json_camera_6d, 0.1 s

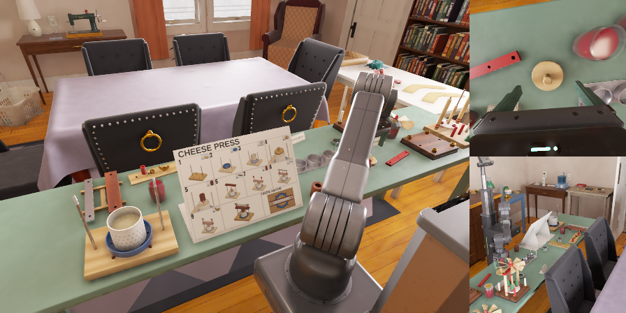R 603 -47 1238, -2 83 56, -93 20 -32, 108. Base. Camera 731, 1 -83 -56
{"arm": {"position": [0.603, -0.047, 1.238], "rotation": [0.376, 0.522, -0.766, -0.927, 0.197, -0.320], "gripper": 0.108}, "base": [0.000, 0.000, 0.000]}

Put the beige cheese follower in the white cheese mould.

{"arm": {"position": [0.603, -0.045, 1.240], "rotation": [0.375, 0.522, -0.766, -0.927, 0.197, -0.319], "gripper": 0.108}, "base": [0.000, 0.000, 0.000]}
